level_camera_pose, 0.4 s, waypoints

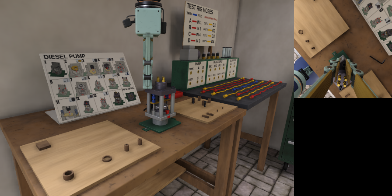R 3 122 679, 0 100 1, 1 -1 100, 20. Camera 283, 0 26 97, 100 -1 0
R501530420500600501501499600020

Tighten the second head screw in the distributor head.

R502531421500600500469500595009
